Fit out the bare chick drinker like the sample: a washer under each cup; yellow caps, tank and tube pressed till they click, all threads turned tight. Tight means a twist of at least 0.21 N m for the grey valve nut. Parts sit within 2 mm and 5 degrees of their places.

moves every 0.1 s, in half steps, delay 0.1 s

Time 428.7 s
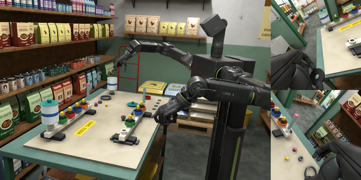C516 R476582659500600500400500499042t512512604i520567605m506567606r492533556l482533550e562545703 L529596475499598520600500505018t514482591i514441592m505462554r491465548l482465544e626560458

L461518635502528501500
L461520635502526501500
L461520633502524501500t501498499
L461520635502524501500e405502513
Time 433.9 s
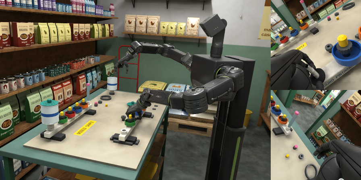C516 R481586662500600500400500499067t512500605i520580606m506580606r492533556l482533550e568551707 L502632563507598519595500467019t514483591i514441592m505462554r491465548l482465544e565575486

R584572565 L503482499t499505500i499494500m500500502r500500501l500500501
R590576567500498500500 L503464499t499505500i499493500m500501504r500501504l500501503
R592576568 L503448497500498500500m500501506r500501503
R592576568501496498500 L505436481500494500500l500500502
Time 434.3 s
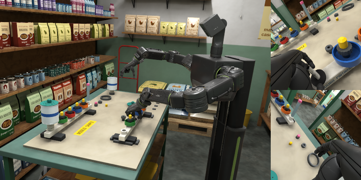C516 R494598673499600500400499498073t512497604i520582606m506582606r492533556l482533550e584566713 L502629563507598519594500467027t513488591i513434592m505463557r491466551l481466546e565572485

R589576569 L510434459497488501500t499500499m500500504r500500502l501501502
R589576569 L516438425496482500500l501501503e540462453
R591576570e617564485 L522444399495478502500t500500499e556460444
R592576568502498501500e616558476 L525448381493474502500r500500502
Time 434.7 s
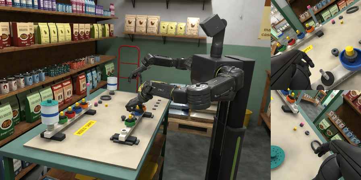C516 R508610684500600500400500497073t512497604i520582606m506582606r492533556l482533550e603577713 L503618556505598518596500473028t512489590i513433592m505463562r491466553l482467549e570567479

R590576567e612548470 L527448373493472502500
R587572564e600534468 L526450371494472500500
R579568561501498498500e590524468 L526450371492474499500r500500501
R566556551e568516473 L526450371492474499500
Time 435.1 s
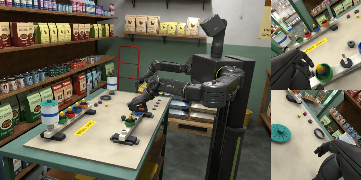C516 R522623695499600500400499496073t512497604i520582606m506582606r492533556l482533550e621584708 L507610536502599515599500488028t513489590i513433592m505463562r491466555l482467550e583561469

R551544539e551510479 L526450373492474499500
R532526523 L526450373492472499500
R517512511 L526450373492472499500
R507502503500500500500 L526450373492472499500
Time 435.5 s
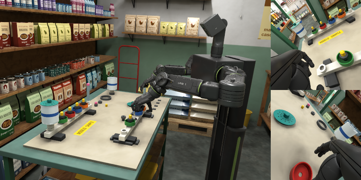C516 R530630701500600500400500495073t512497604i520582606m506582606r492533556l482533550e627586705 L511602515500599511600500503028t513489590i513433592m505463562r491466555l482467550e595558463

L526450371492472499500
L526450373492472499500
L526450373492474499500
L526450373492474499500
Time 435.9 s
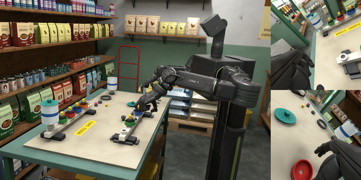C516 R530630701500600500400500495073t512497604i520582606m506582606r492533556l482533550e628586705 L515595494499600507598500518028t513489590i513433592m505463562r491466555l482467550e606557460

L525450375493474497500
L525452379493474497500
L524454389493476497500
L521464407494480498500e520488499
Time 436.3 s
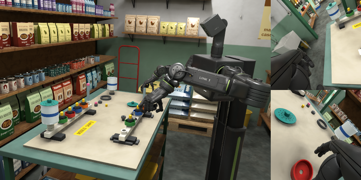C516 R530630701500600500400500495073t512497604i520582606m506582606r492533556l482533550e628586705 L518587474499600503595499532028t513489590i513433592m505463562r491466555l482467550e613556459

L515472429494484498500
L510482457
L506490479
hold
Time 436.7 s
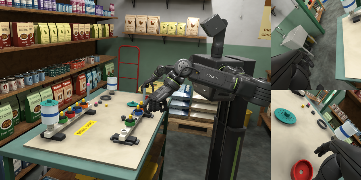C516 R530630701500600500400500495073t512497604i520582606m506582606r492533556l482533550e628586705 L520582463500600501592499540028t513489590i513433592m505463562r491466555l482467550e614555459

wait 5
L501498503
hold
hold
hold
R502518501e499490504
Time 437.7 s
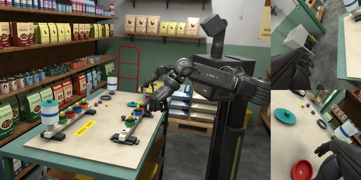C516 R530630701500600500400500495073t512497604i520582606m506582606r492533556l482533550e628586705 L520582462500600501591499540028t513489590i513433592m505463562r491466555l482467550e614555459

R499538502e496480509
R499552502e495486509
R500554500
R502546501
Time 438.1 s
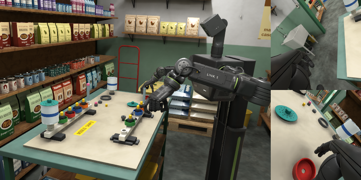C516 R530636701500600500400500495073t512497604i520582606m506582606r492533556l482533550e627584706 L520582462500600501591499540028t513489590i513433592m505463562r491466555l482467550e614555459

R503532499
R502518501
hold
R502502501
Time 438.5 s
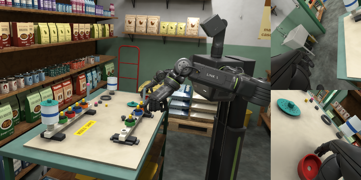C516 R530641701500600500400500495073t512497604i520582606m506582606r492533556l482533550e626584706 L520582462500600501591499540028t513489590i513433592m505463562r491466555l482467550e614555459

hold
hold
Rt500505500i500496500m500496500
hold
Rt500505500i500496500m500496500
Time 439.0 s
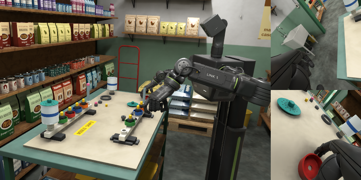C516 R530641701500600500400500495066t512501604i520579606m506579606r492533556l482533550e626584706 L520582462500600501591499540028t513489590i513433592m505463562r491466555l482467550e614555459

Rt500505500i500496500m500496500
R502500501500502500500t500505500i500496500m500495500
Rt500505500i500496500m500495500
Rt500505500i500496500m500495500
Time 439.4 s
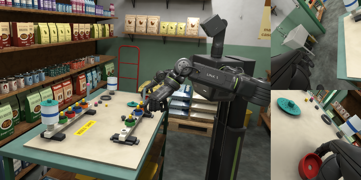C516 R530641701500600500400500495056t512506604i520574606m506574606r492533556l482533550e626584706 L520582462500600501591499540028t513489590i513433592m505463562r491466555l482467550e614555459

Rt500501500i500496500m500495500
R502498501500502500500t500502500i501500500m500499500
R502496501t501508500i500499500m500498499r500500499l500500499
R502486501t501513500i500497500m500496499r500500497l500500498
R503474499t501513499i499495500m500494499
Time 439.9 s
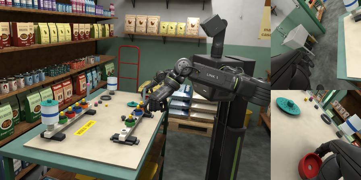C516 R530641702500600500400500496053t513507605i520573605m506573605r492533555l482533549e626584706 L520582462500600501591499540028t513489590i513432592m505463562r491466555l482467550e614555459

R500450496t500512499i499493500m500493499r500500497l501500498e504490501
R497426490l501501498e501490503
R485402477r500500498e493488508
R477388461r500500498l500500498e475482516
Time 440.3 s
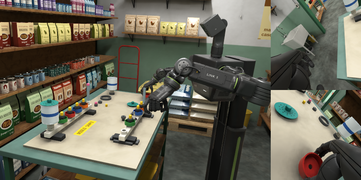C516 R529633701500600500400500497052t513508605i520573606m506573605r492533552l483533547e626582706 L520582462500600501591499540028t513489590i513433592m505463562r491466555l482467550e614555459

R464390439e453480522
R453400422r500500498l500500498
R444416406
R440432393499498502500
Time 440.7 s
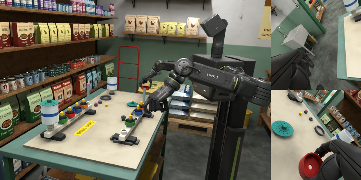C516 R523616691500600500400500497052t513508605i520573606m506572605r492533549l482533544e617579710 L520582462500600501591499540028t513489590i513433592m505463562r491466555l482467550e614554459

R440446383r499501499l500501499
R442458377e374454516
R446468374e365446506
R449476371e361436498
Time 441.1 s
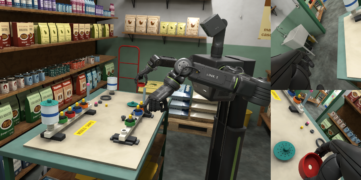C516 R513607672500600500400500496052t513508605i520573606m506572605r491534548l482534543e597571714 L520582462500600500591499540028t513489590i513432592m505463562r491466555l482467550e614554459

R454480369r500501499l500501499
R458484366
R463484363
R465486362e357420438
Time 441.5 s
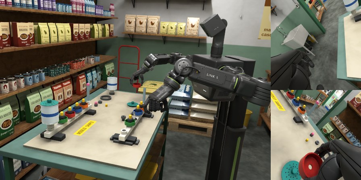C516 R505604651500600500400500496052t513508605i520573606m506572605r492535547l482535543e574559710 L520582462500600500591499540028t513489590i513433592m505463562r491466555l482467550e614555459

R472484361
R477484360
R481484360
R486484359500498500500
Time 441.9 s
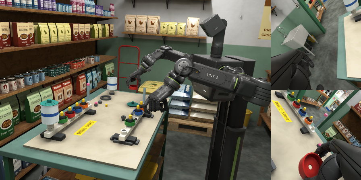C516 R500602629500600500400500496052t513508605i520573606m506572605r492535547l482535543e552547697 L520582462500600500591499540028t513489590i513433592m505463562r491466555l482467550e615555459

R490484359e401438378
R497484357e416430369
R501484359e432422360
R507486359e444432356
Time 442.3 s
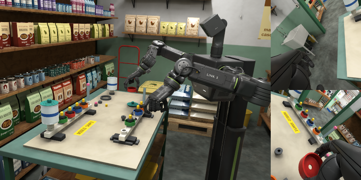C516 R498600606500600501400500495052t513508605i520573606m506572605r492535547l482535543e537537677 L520582462500600500591499540028t513489590i513432592m505463562r491466555l482467550e615555459

R511490361e459436351
R515496360e467454352
R518510363e472478356
R520528371497498501500e478496358 L503498503
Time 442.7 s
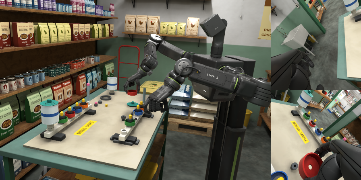C516 R499598583500600501400500495052t513508605i520573606m506572605r492535547l482535543e531528653 L520582462500600501591499540028t513489590i513433592m505463562r491466555l482467550e615555459

R519552389e480516374
R518572415e482532397
R512576447
R508568473
